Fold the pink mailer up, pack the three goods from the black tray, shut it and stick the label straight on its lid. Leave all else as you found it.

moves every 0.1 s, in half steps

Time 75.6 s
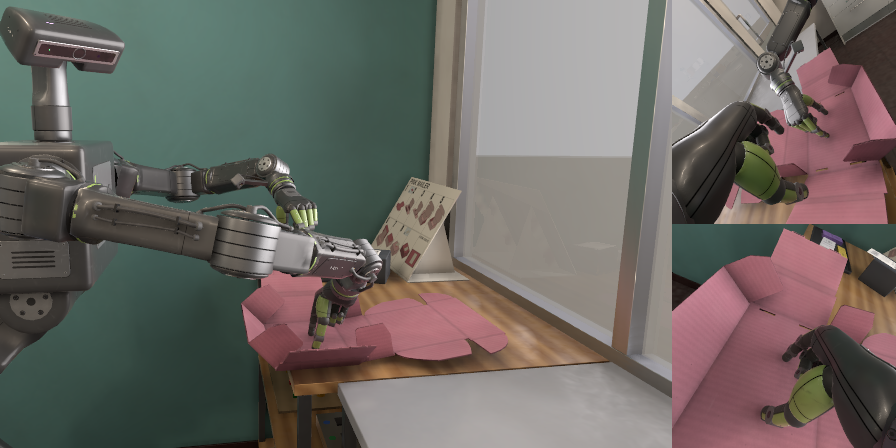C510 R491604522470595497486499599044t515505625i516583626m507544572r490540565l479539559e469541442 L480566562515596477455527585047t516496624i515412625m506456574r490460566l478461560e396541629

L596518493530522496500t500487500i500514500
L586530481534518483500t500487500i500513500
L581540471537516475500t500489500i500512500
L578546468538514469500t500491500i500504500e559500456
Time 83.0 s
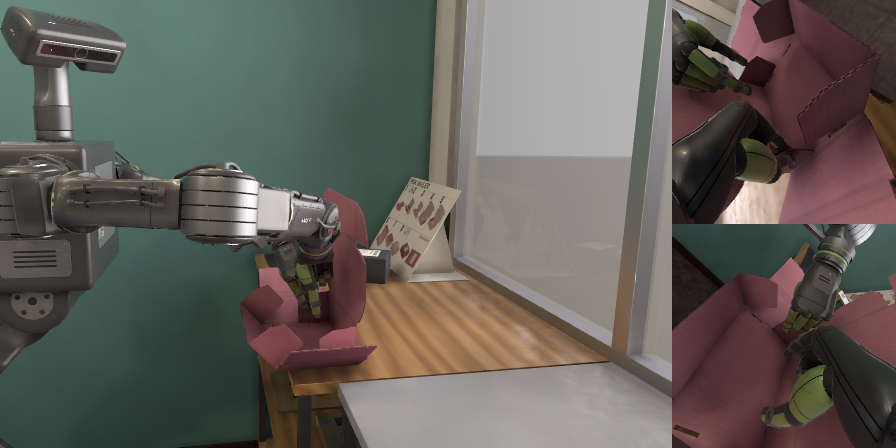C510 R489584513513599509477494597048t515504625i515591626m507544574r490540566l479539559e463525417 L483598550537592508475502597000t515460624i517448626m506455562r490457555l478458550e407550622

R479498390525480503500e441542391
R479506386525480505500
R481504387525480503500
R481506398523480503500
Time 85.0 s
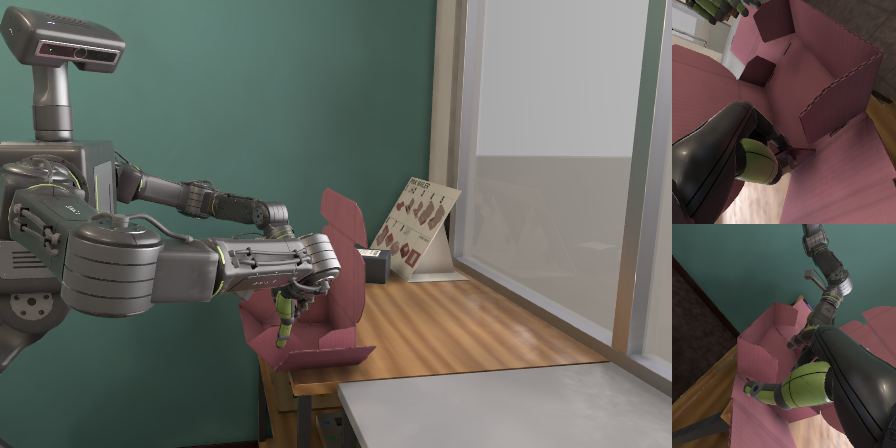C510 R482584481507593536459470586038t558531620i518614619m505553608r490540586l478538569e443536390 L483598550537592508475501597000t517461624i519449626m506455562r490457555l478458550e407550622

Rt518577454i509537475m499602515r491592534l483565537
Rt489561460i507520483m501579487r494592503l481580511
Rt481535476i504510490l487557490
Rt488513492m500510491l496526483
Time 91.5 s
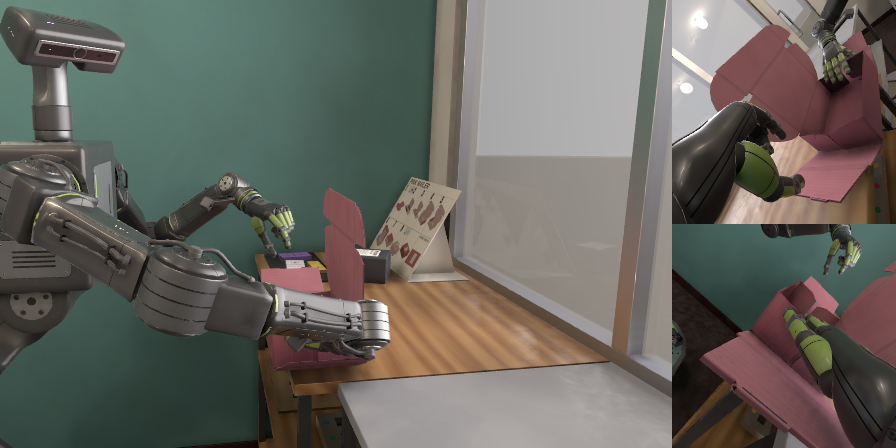C510 R494607484488593534463464586029t556604574i527643597m504653602r482645597l460623585e455548408 L467571574542588476444545569033t515487624i515420625m507456574r490460566l478461560e374579617

Rt497502499i502499500l500496504 L464532581452460486500e387560436
Rt498501500i501499501 L470574562461462477500
Rt496501500i500498502 L475604540472466473500
Ri500498502 L484580520485478482500
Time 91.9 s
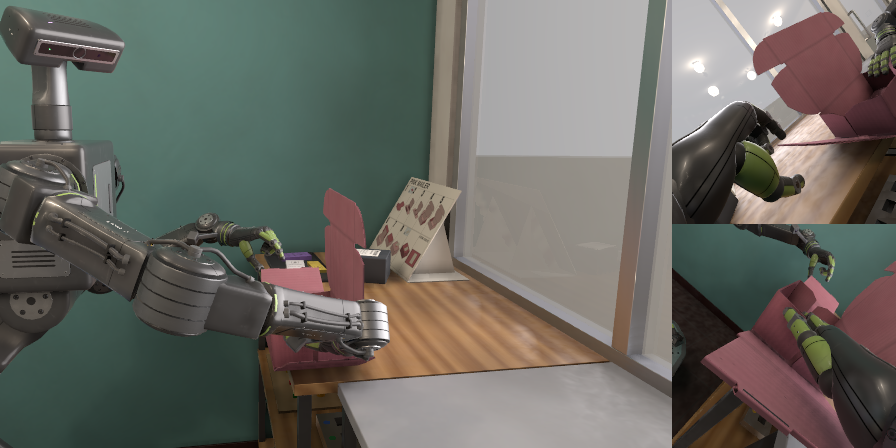C510 R494607484488593534464464586028t556604573i528643597m504653602r482645597l460622586e455547408 L461584588562571466438571535033t515487624i515420625m507456574r490460566l478461560e352594597

Rt494501501 L495534507
Rt497501501i500498502l501497504 L500506502500498500500
Rt496501501
Rt499500501l501497504
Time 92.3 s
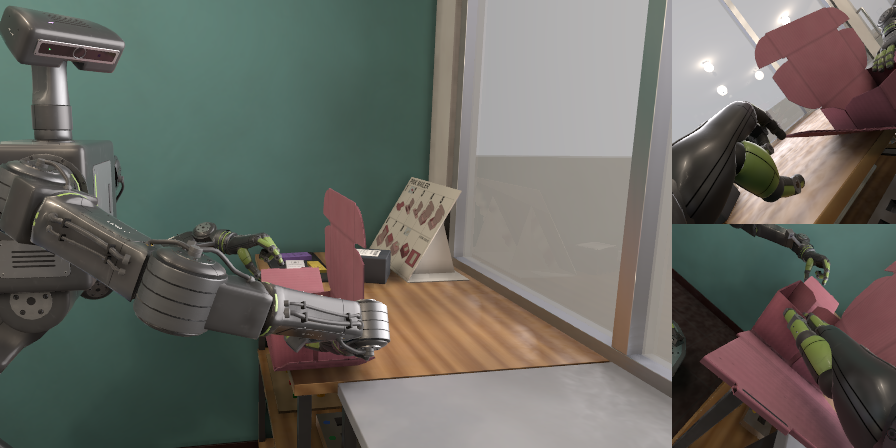C510 R494607484488593534463464586027t555604574i527641599m504653602r482645597l460623585e455547408 L460588589565568467439573531033t515487624i515420625m507456574r490460566l478461560e350596592

Ri500500501l501497504 L502504500
L510526501502502502500
Rt498500500l501496504 L520544499503508504500
Ri500501500l501495505 L525532477500518502500
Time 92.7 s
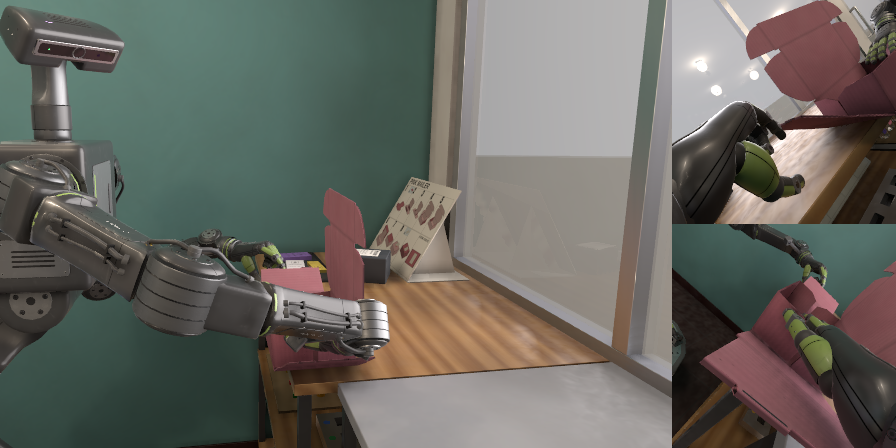C510 R494607484488593534464464586029t555604575i526642598m504653602r482645597l460623586e455547408 L463594588563569465440572534033t515487624i515420625m507456574r490460566l478461560e352596592

Ri501501499 L524508450498528498500
Rt499500500i501501499l500497503 L522494441497532496500
Rt501500500 L520488441497534496500
Ri502499501 L519484447496536497500
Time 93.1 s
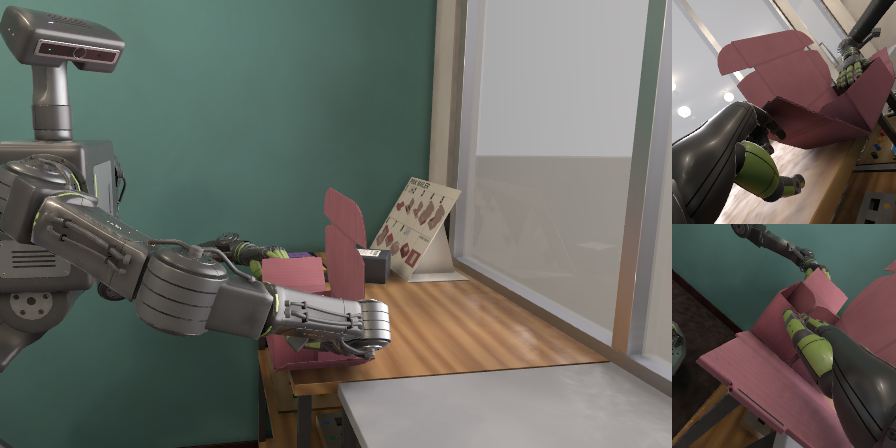C510 R494607484488593534464464586031t556603575i526644597m504653602r482645597l461621586e455547408 L467594577555567451450574545033t515487624i515420625m507456574r490460566l478461560e362597594

Ri502500499 L518480453496536497500
Rt497502499i502499501 L516478455497536496500
Ri502500499 L516478455498536498500
Rt496502499i502499500l499498502 L515480458498534500500
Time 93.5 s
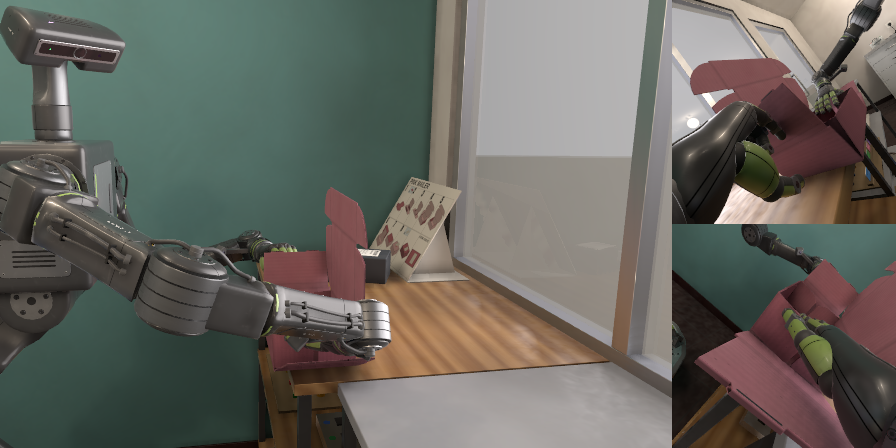C510 R494607484487593534464464586030t556603575i526644597m504653602r482645597l461621586e455547408 L471589565539564434468577556033t515487624i515421625m507456574r490460566l478461560e376595596

Ri502500499 L513480460500532500500
Rt496502499i502499500 L513482462500532500500i500498501
Ri502500498 L513486462500530500500
Ri502499499 L511494464500526500500
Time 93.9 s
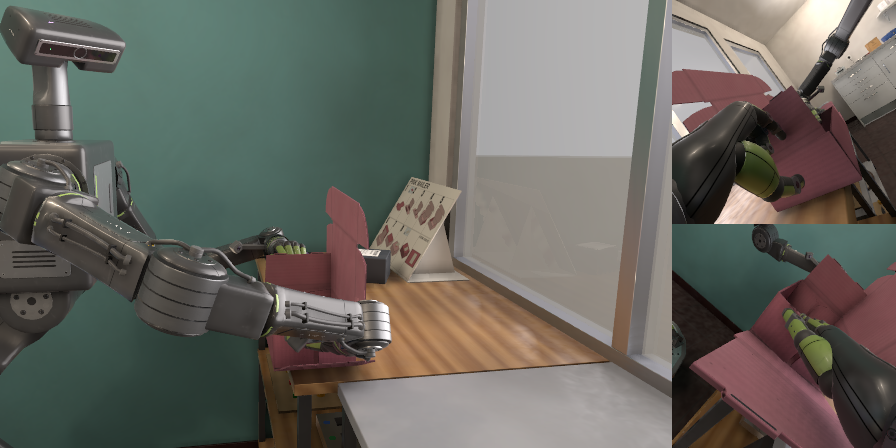C510 R494607484487593534464464586030t556604574i526644597m504653602r482645597l460622586e455547408 L473586556522564427482577562033t515487624i515421626m507456574r490460566l478461560e389592597

Ri503500498l500499502 L510498468500520500500i500498500
Ri503499498 L506500469500514500500
Rt495502499i503501496l500499501 L504502467502508500500i500496500
Ri502502495l500498502 L506504469512502502500i500495500
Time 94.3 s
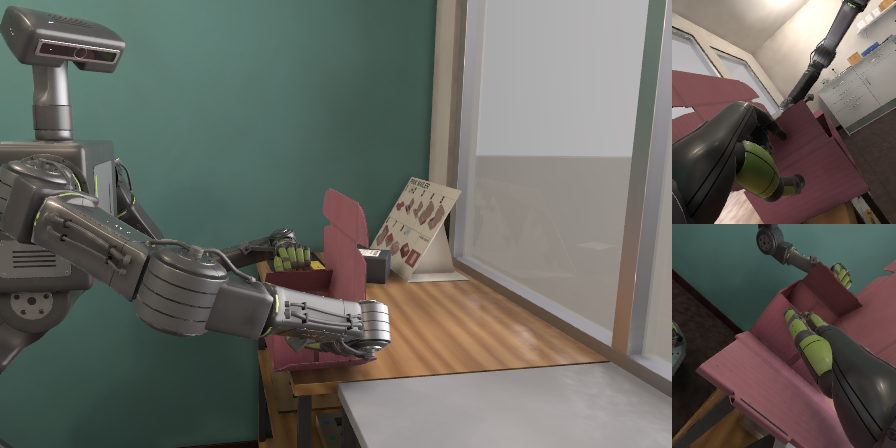C510 R494607484488593534464464586028t554605574i529644595m504653602r482645597l460624584e455547408 L474586550515565426487576564033t515487624i515421626m507456574r490460566l478461560e396591594

Ri500501497 L507506473523498505500i500495500
Rt497501500i498500501l500497503 L503506479529498508500
Ri498498504l500497504 L502502484533500508500
Ri499501501 L502502486537500507500
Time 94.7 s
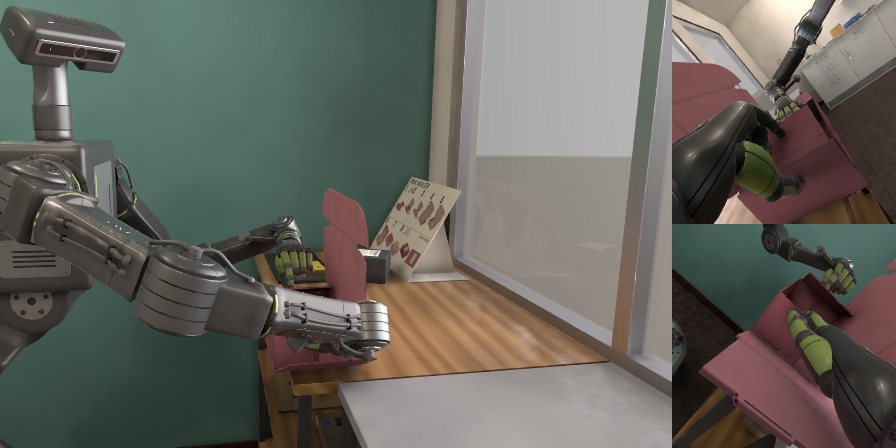C510 R494608484488594533464465586028t551606574i527645594m504653602r482645597l459624583e455547408 L475588546512581443484559579035t515487624i515417625m507456574r490460566l478461560e399588597

Rt500500501i499499503 L504502485537498507500i500501500
Rt501500501i499498503l501496505 L504504485538498509500
Rt503499500 L502506486538500509500
Rt502499500i500496505 L500508488537500507500i500501500
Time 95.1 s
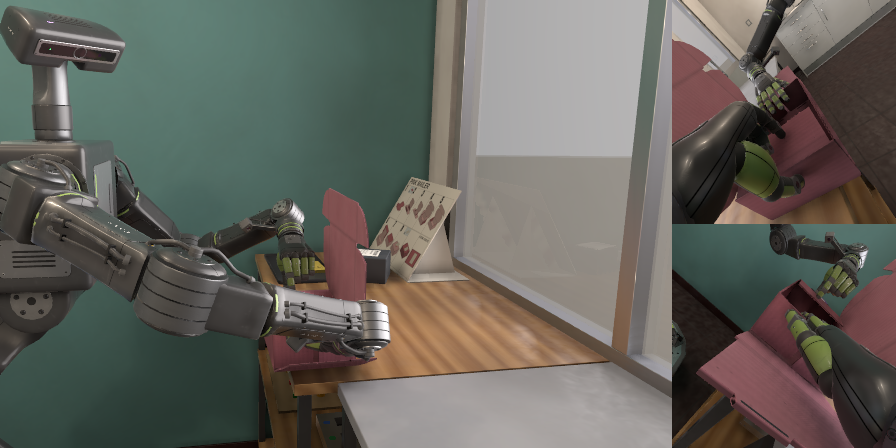C510 R494607484488593534464464586029t552605574i526645595m504653602r482645597l460624584e455547408 L476589544507593465481536591035t516487624i515418625m507456574r490460566l478461560e405582600

Rt502499500 L501508490535500507500i500501500
Rt502499500l501496505 L501510492535500507500i500502500
L501512492536500509500
Ri501498502 L501514492538500509500
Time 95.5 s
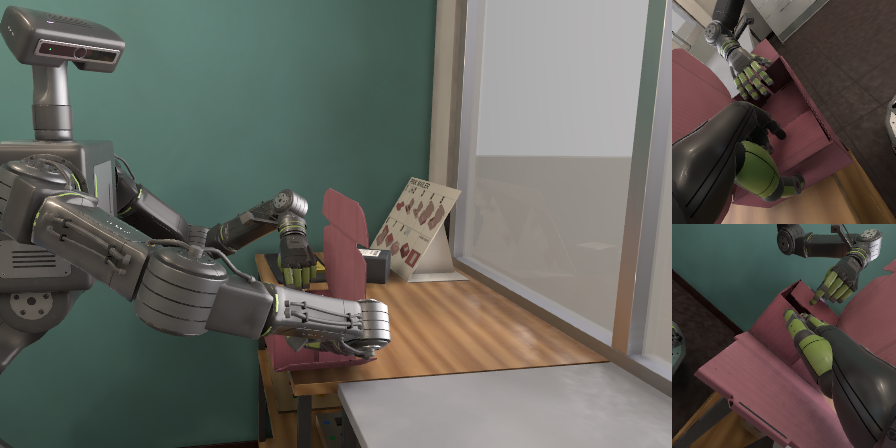C510 R494607484488593534464464586029t555604574i526644597m504653602r482645597l461623585e455547408 L476592543501600495480505598034t516487624i515420625m507456574r490460566l478461560e412577600

Rl500496504 L499514494537500507500
L499516496535500507500
Ri501499501 L499518496536500509500
L500518498538500509500
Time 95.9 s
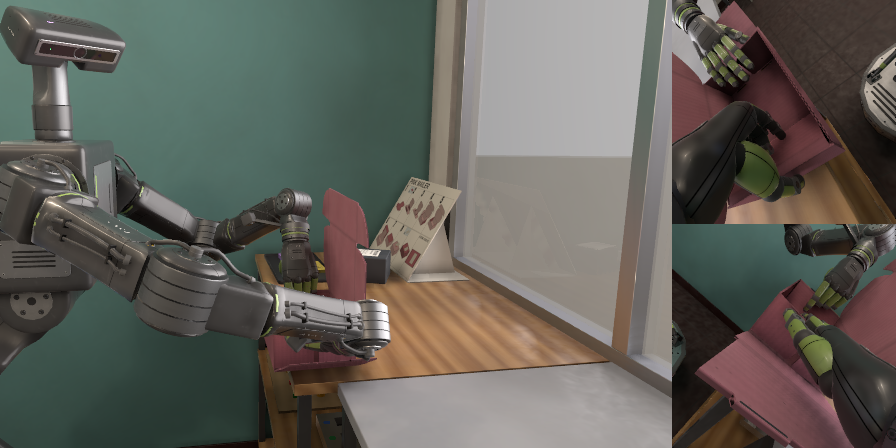C510 R494607484488593534464464586029t555604574i526643597m504653602r482645597l461622586e455547408 L476596543496598519480480596034t516487624i515420625m507456574r490460566l478461560e419572596

L500516498535500507500
L498508498521500503500
Ri502499501 L498502500506500501500
Lt499500500
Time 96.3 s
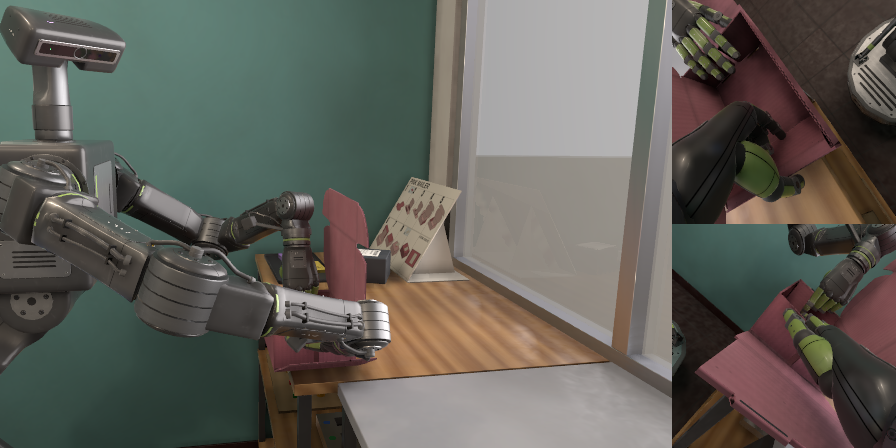C510 R494607484488593534464464586029t555604574i526643597m504653602r482645597l461622585e455547408 L476598544493593535481464591034t515487624i515420625m507456574r490460566l478461560e424570593

Rl499497503
Lt499495500
L497500506502500500500t500495500
Rl500497504 L495500511t500499500i500501500
Ri501499501l500498503 L496498513t501495499i501509499m500500499r500500499l501500499
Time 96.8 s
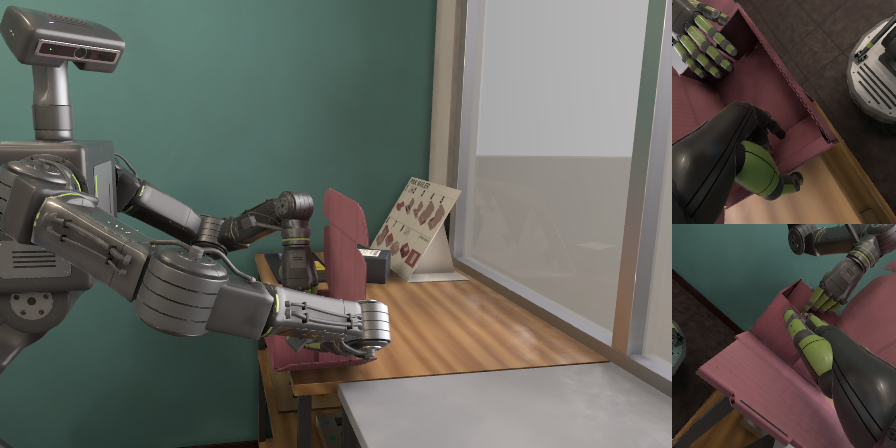C510 R494607484488593533464464586029t555604574i527643597m504653602r482645597l460623585e455547408 L475598545493593536481464591031t515484624i515419625m507456574r490460566l478461560e423570594

L496498515t501495499m500500498r500500498l501500498
L496498515502500500500m500500497
L496498513t500495500i500508500r500500498
Ri500499502 L497498510502500502500l500500499
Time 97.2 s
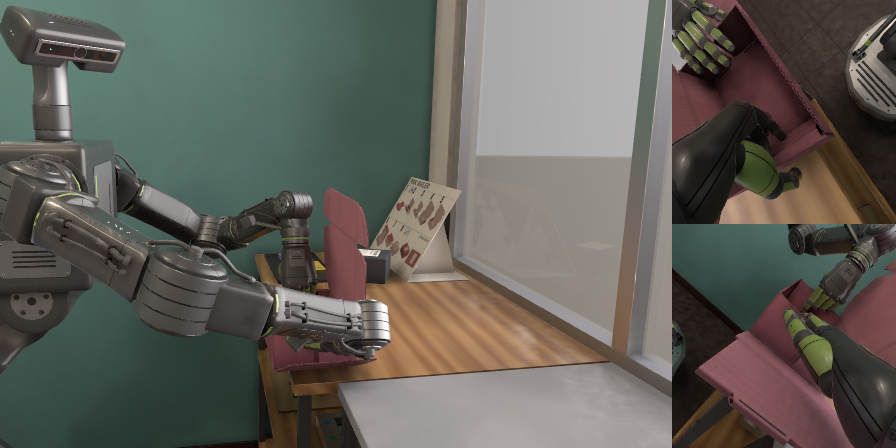C510 R494607484488593534464464586029t555604574i527643597m504653602r482645597l460624584e455547408 L475598547493593536481463591023t516478624i515423625m507456571r490460564l479461558e422570595

Li501508499
Ri500499501
Lt500497500i501509499
Ri501499501
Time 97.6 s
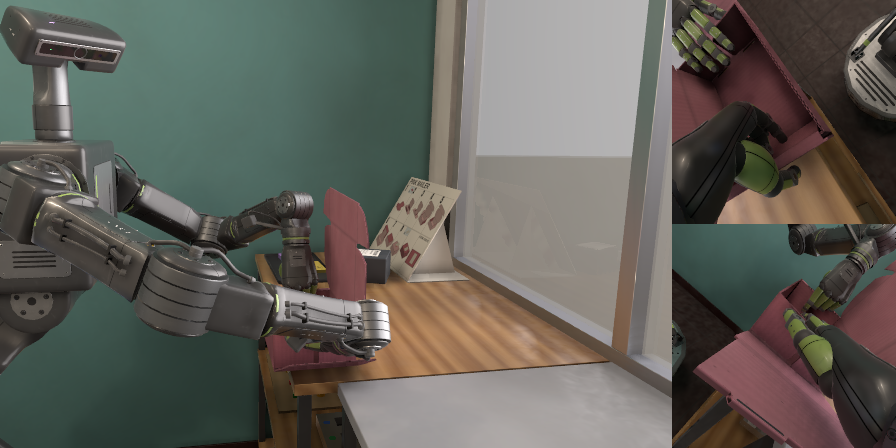C510 R494607484488593534464464586029t555604574i527643597m504653602r482645597l460623584e455547408 L475598548492593537481462591019t515476624i515427625m507456571r490460563l479461557e422569595

Rl500496504 Lt500497500
Lt500497499i501508499
Rl500496504 L498498502502500500500t500497500i501508499
L498498502506500501500e506488503
Rl500497504 L498500502506500501500t500498500i501508499e509486505
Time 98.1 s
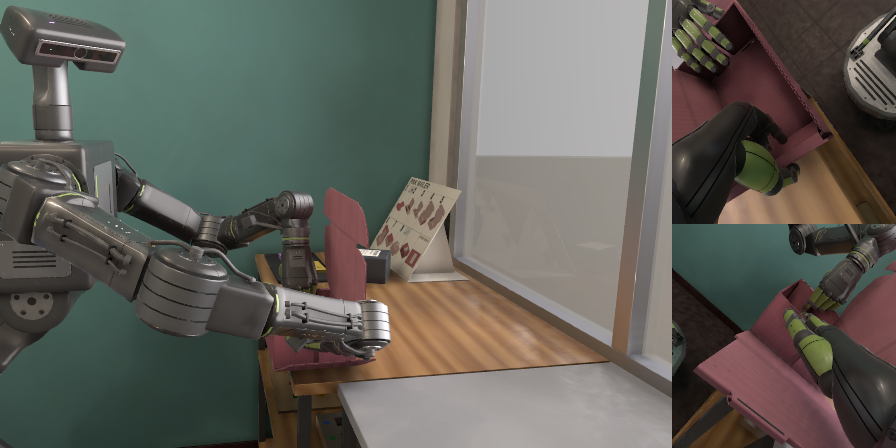C510 R494607484488593533464464586030t555604574i527644596m504653602r482645597l460622586e455547408 L475598547492592539481461590016t516473624i515428625m507456571r490460563l479461557e423568596

hold
Rl500497504 Lt500497499
Ri501499502 L498498502502500500500t500496499i501510498m500500499
Rl500497504
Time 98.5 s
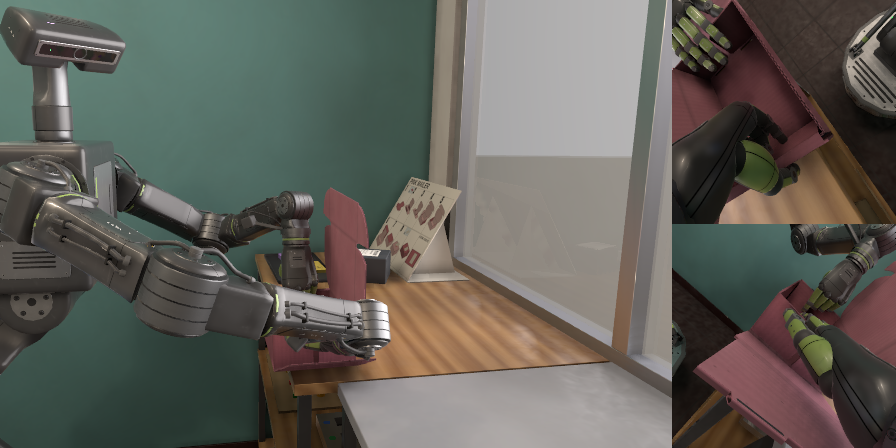C510 R494607484488593534464464586030t555604574i527644596m504653602r482645597l460623585e455547407 L475598547492592539481460590016t516473624i515428625m507456571r490460563l479461557e424568596

Rl501496504
Ri501497504l501495505
Ri501496505 Lt500494499i501511498r500499499l500499499
Ri501495505l500497503 Lt501493499i502512498m500500499
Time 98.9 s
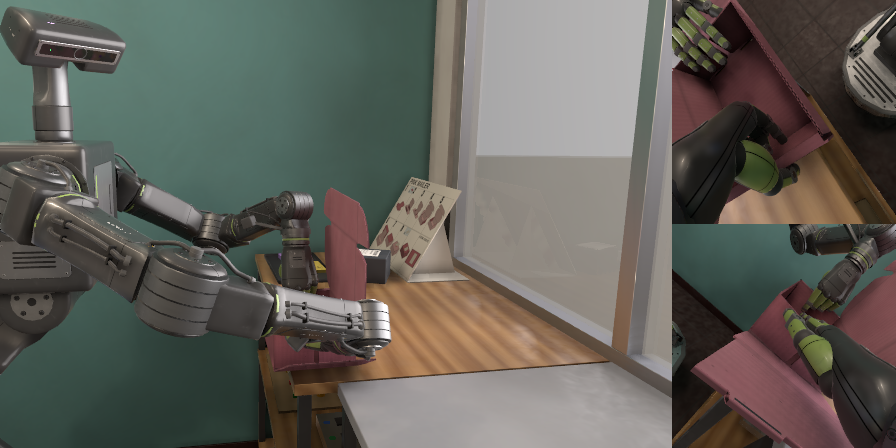C510 R494607484488593534464464586030t555604574i526644596m504653602r482645597l461621587e455547408 L475598547492592539481460590015t515473624i515428625m507456570r490460563l479461557e424568596

Rt499501500i501495505l499498502 L498498502504500501500t501492498i502514497r500499498
L498500502508500501500t501491498i502515497l500500499
Rt501500500i502500499 L498500502508500501500
Rt501500500i502502498 L498500502t500490497i502517496m500500499
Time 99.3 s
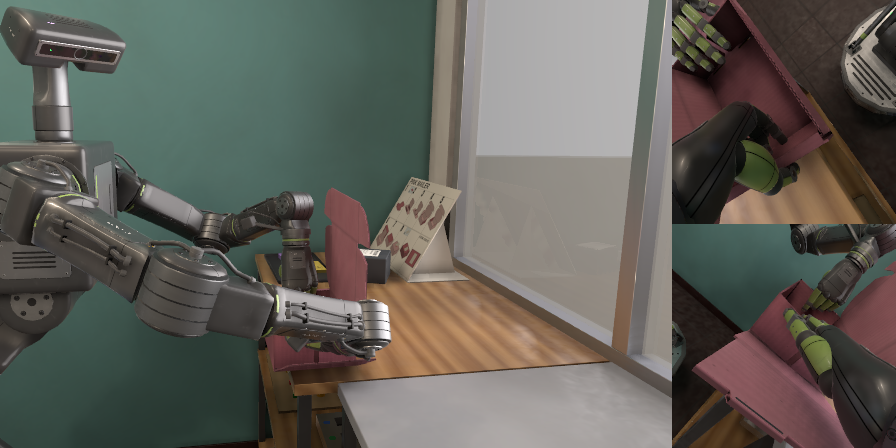C510 R494607484488593534464464586028t555604574i526641600m504653602r482645597l460622586e455547408 L475598547492590542482457588014t516472623i515430625m507457569r490459561l478460556e424567595

Rt501499500i502502498l500498502 Lt500489497i502517496
Rt501499500 Lt501487496i503518495r500500499l501500499
Rt499500500i501500500 Lt501486496i503517495m500500499
Rl500497503 Lt501485496i502516495
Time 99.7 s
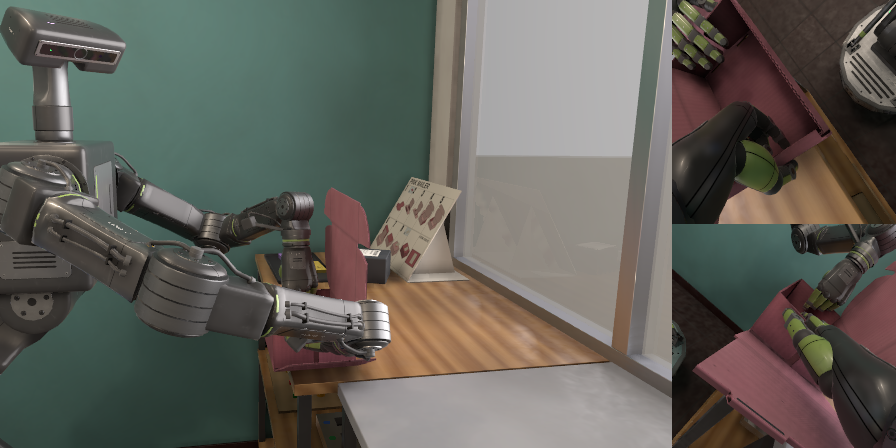C510 R494607484488593533464464586030t556603574i527644596m504653602r482645597l460622585e455547408 L475598548491590543482456588005t516467622i516439623m507457568r490459561l479460555e424567595

Rt499501500i500499501 Lt501484495
Rl500497504 Lt501484495i501512496m500499499r499500499l500500499
Lt502482494i503514496
Ri500499502 L498496500492500499500t502481493i503516495m500500499r500499499l500499499
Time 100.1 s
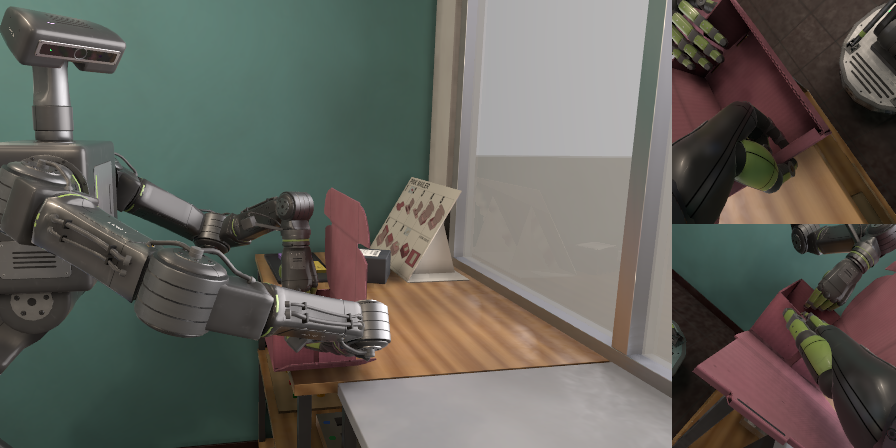C510 R494607484488593533464464586029t556604574i527644596m504653602r482645597l460623585e455547408 L475598548491590543482456588002t516465622i516441623m507456567r490459560l479460554e424567595

Rt501499500i500499502l500498503 L499494504477500495500t502479492i503518493m500500498r500499498l500499499
Ri500498502 L497492508469500492500i502519492m500500497l500499498
Rt500499500i501499501 L497492508467500492500t502480493i502515494r500499498
Rt499500500l500498502 L497492508467500492500t502481494i502512496m500500498r500499498
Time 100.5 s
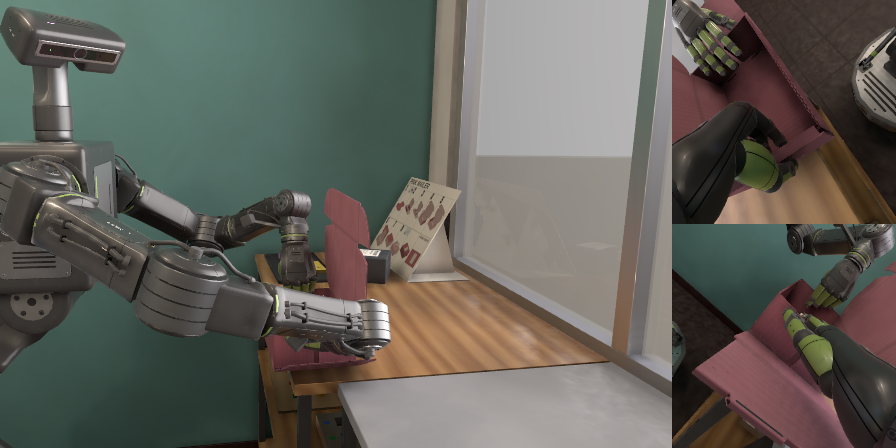C510 R494607484488593534464464586030t556603574i527643597m504653602r482645597l460624583e455547407 L475597548495597524481476595003t516467623i516444623m507453567r490458558l478459552e418570600

Ri501499501 L497494510467500492500t502482494i502509497l500500499
Rt499501500 L498500512473498493500i501506498
Rl501496505 L497506510483498496500t502481493
Rt500501500i500498502 L497512508490498499500m500502500
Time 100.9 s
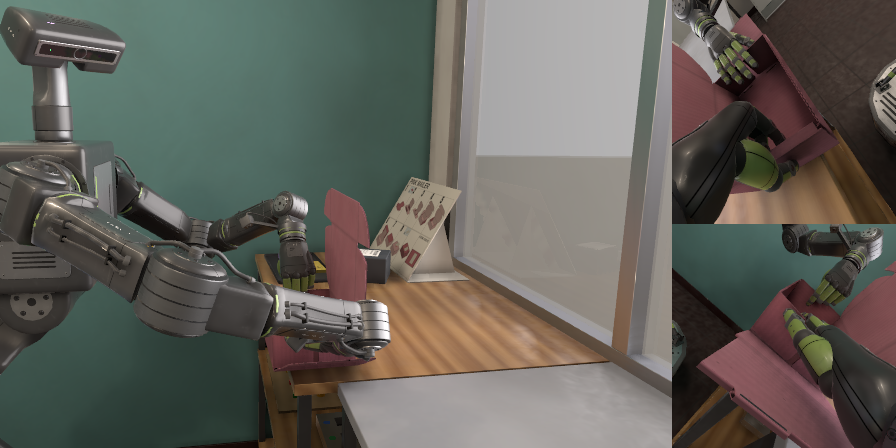C510 R494607484488594533464465586029t555604574i527643597m504653602r482645597l460624583e455547408 L475597548500600506480494598004t516467624i517445623m507452564r490457556l478459551e413574603

Rl501495506 L497518508492500499500m500502500
L497520508t502483494i501506498
Rt501499500 Li501505498
hold
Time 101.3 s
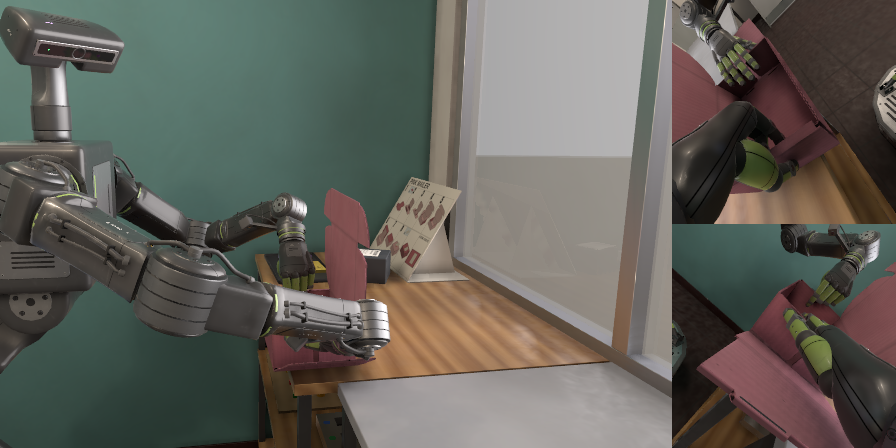C510 R494607484488594533464465586028t555604574i527642598m504653602r482645597l460623585e456547408 L475597548501600503480497598004t516467624i517444624m507452564r490457556l478459551e411574603

Lt501484495i502510496
Rt500501500 Lt500485495i501509496
Lt500493498i500504498m500501500
Rl501496505 Lt500499500i499500500m500500501
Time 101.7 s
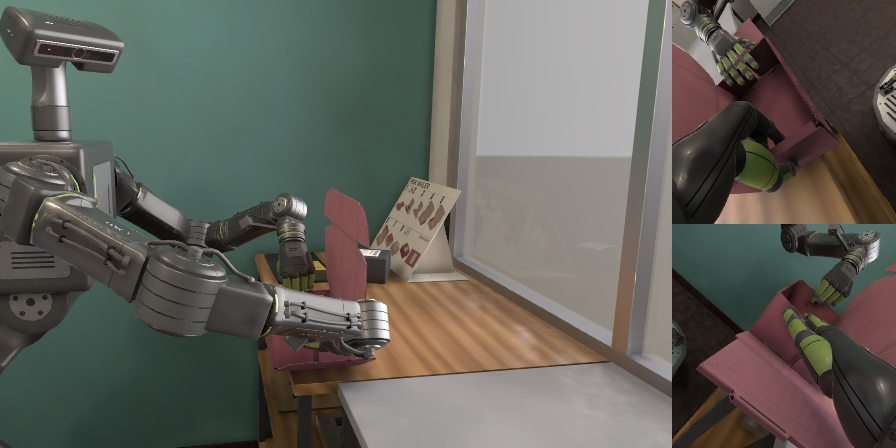C510 R494607484488594533464465586029t557604574i527642598m504653602r482645597l460623585e455547408 L475597548501600503480497598004t516468624i517445623m507452564r490457556l478459551e411574603

Lt500499500i500500501
Lt499499500i499494502m500505511r500503510l501502508
Rl501495505 L497518508498498502500t500494499i500499500m500505510r500502508l501502507
Lt500490498i501504499m500504506r500501504l501501503
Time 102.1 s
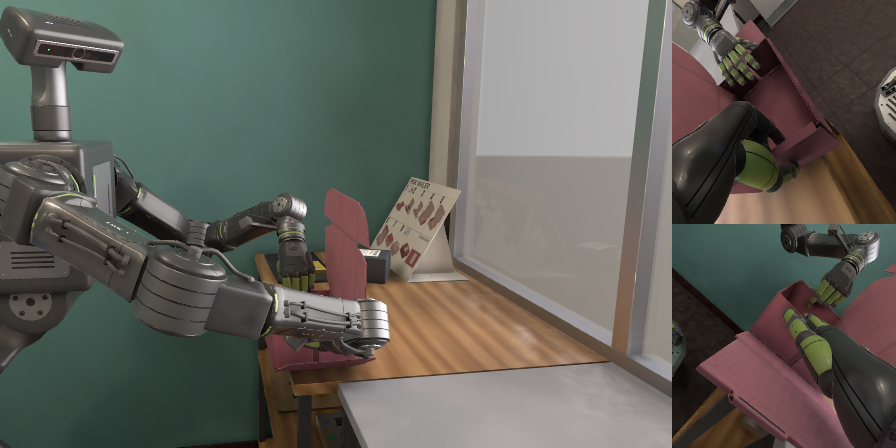C510 R494607484488594533463465586029t556604574i527642598m504653602r482645597l460622586e455547408 L475597548502600502480498598005t516469624i516442624m507456566r490460564l479461558e411575603

Lt499498500i499497501m499501506r500500502l500500502
Lm499500507r500500502l500500502
Ri501500500 Li499494501m499501508r500500502l500500502
L497514508t499498500i500498500m500501509r500500501l500500501
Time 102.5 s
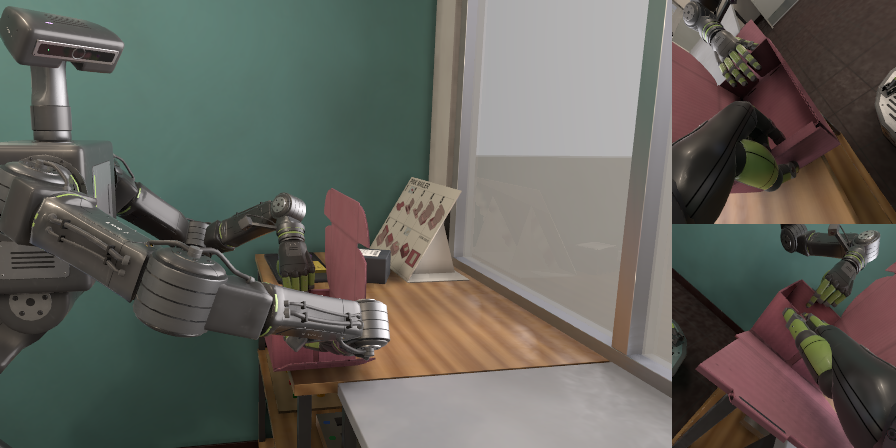C510 R494607484488594533464465586029t556604574i527643597m504653602r482645597l460622586e456547408 L475597548502600502480499598007t515469625i516439625m506455567r490460565l479461559e411575604

L497508508499500504500m500500510
Ri500500501 L497500508t499498500m500500509
L497496506498500502500m500500509
Rt499500501i500500501 L499496504m500500509
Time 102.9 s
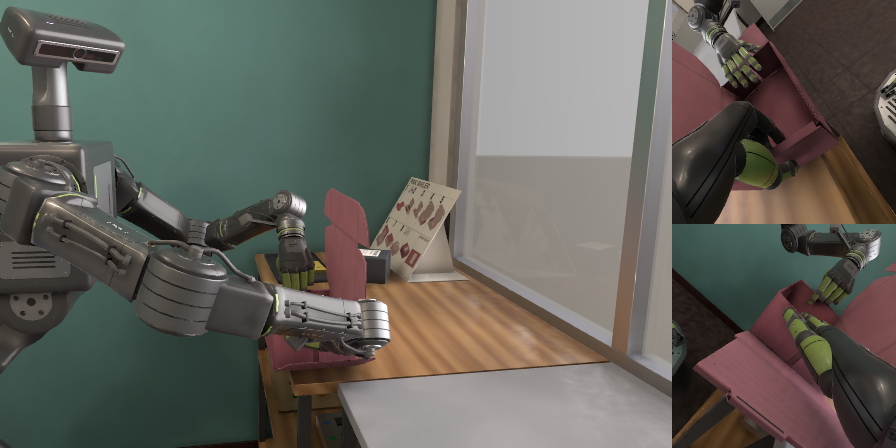C510 R494607484488594533464465586030t556604574i527645595m504653602r482645597l461621586e456547408 L474595549501600500480500598005t514467625i516438625m506457575r490460566l478461559e411574604

Ri501500500 Lt501500500
Ri501499501l500498503
Ri501498502 Lm499500505
Ri501497503l500499502 Lt500502500i500499500m499500504
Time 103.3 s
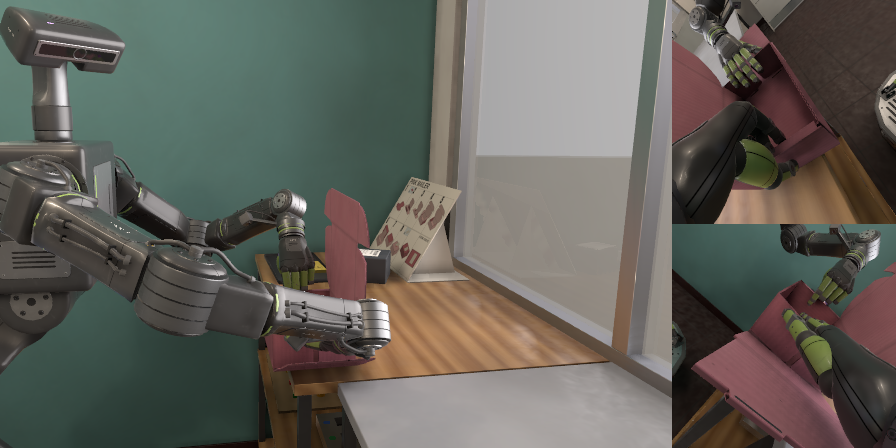C510 R494607484488593534464464586030t556603575i526644596m504653602r482645597l460623586e456547408 L474594550501600500480500598004t515467625i516438625m506458578r490460566l478461559e411574604

Rt501500499 L500486498t500512500i499488500
Rl500497503 L499456494500500502500m500500502
Rt500501499l500495505 L502434488500486502500i499491500m500500498
Rt498501499 L508432481500466500500i500497500m500500496
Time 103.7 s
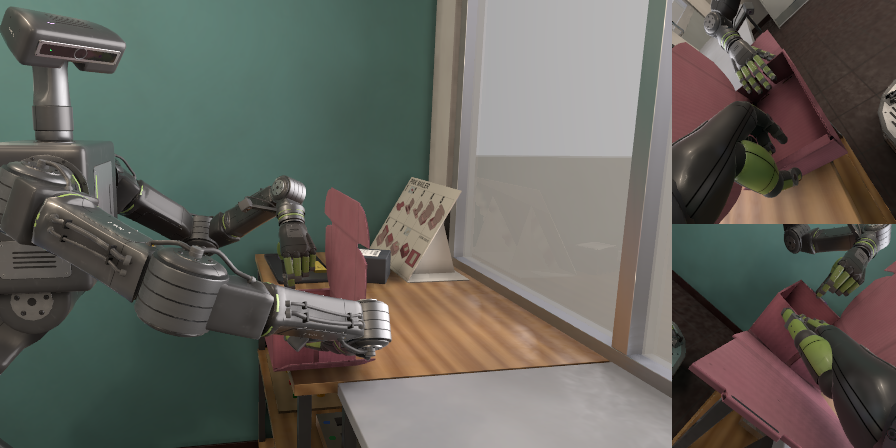C510 R494607484488593534464464586030t557603575i526643598m504653602r482645597l461622586e455547408 L475586548500600500476500597021t515478625i515427625m506458581r490460566l478461559e414571604

Ri501500499l499498502 L511450476500452500500m500500496
Rt499500499i501500499l499499501 L512474472500442500500
Ri502500498l499500500 L514490470500438500500m500500498
Rt497501499i502500498 L514500470500436498500
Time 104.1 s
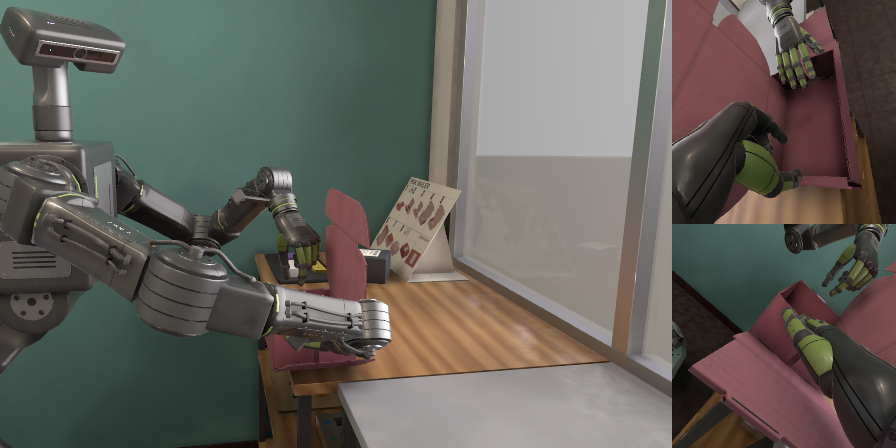C510 R494607484487593533464464586030t557603574i526643598m504653602r482645597l460622586e455547408 L478580542500600500434500575022t515479625i515427625m506457576r490460566l478461559e416571603

Rt499500500i502500498 L516510468500436498500
Rt502499500i502501497 L517524461500438500500m500499499
Rt501499500i503500497 L516554466500452500500
Rt501500500i503501497 L510590481500470498500m500499499
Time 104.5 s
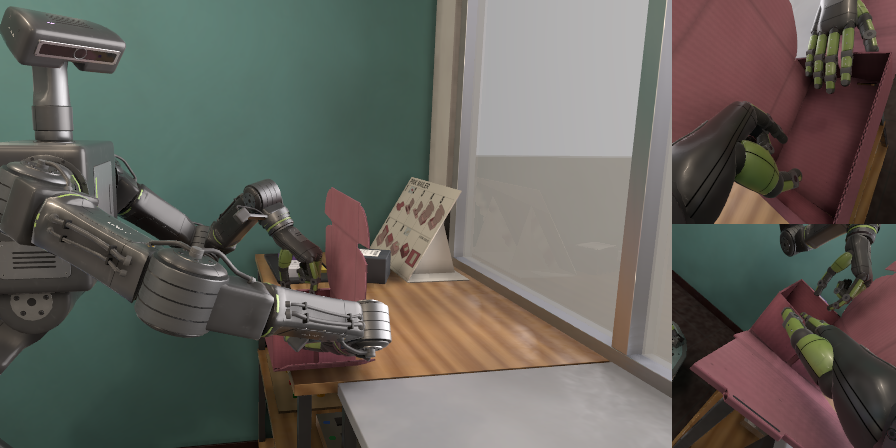C510 R494607484487593533464464586031t558603574i527645596m504653602r482645597l460623585e456547408 L481586535500600500411500545023t515479625i515427625m506457575r490460566l478461559e417576596

Rt497502501i503502495l499498502 L503596494500486498500m500500499
Ri500501498 L500574498
Rt498501500i498498503 L498554500
Ri498498504 L498542502
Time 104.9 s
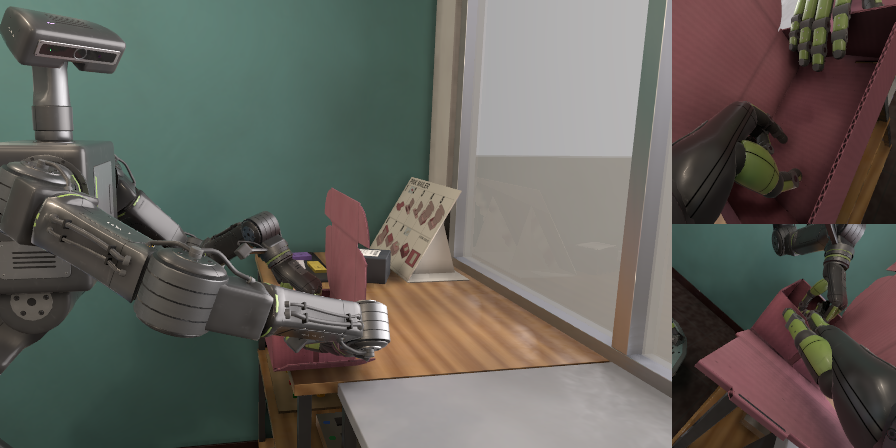C510 R494608484488594533464465586030t556604574i528645594m504653602r482645597l459624583e455547408 L482603534500600500408500539023t515479625i515427625m506457574r490460566l478461559e410583594

Ri498498504 L498528502
Ri499499502
Rl501497504
Rt499500500
hold
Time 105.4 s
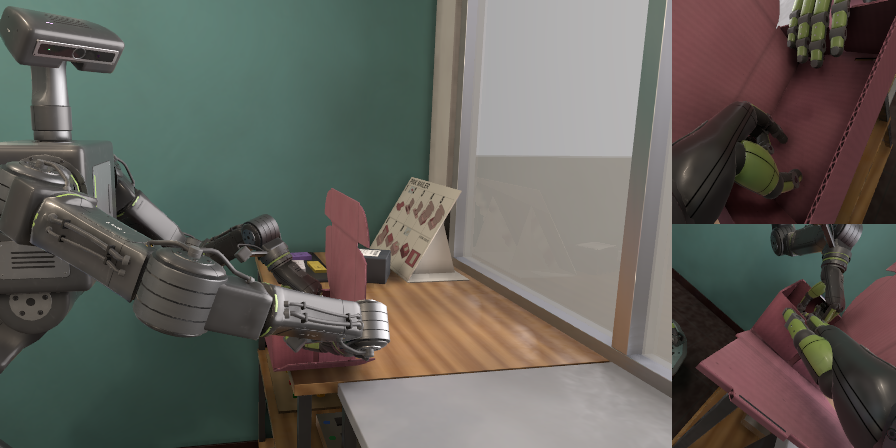C510 R494607484488594533464465586030t556604574i526644596m504653602r482645597l459624584e455547408 L482605534501600500408501539023t515480624i515427625m506457574r490460566l478461559e409584594

R498500498l501496505
R497484496i501499502 Lt499499500
R501464492l502497504
R504446483i500499500 Lt499498500i499500500
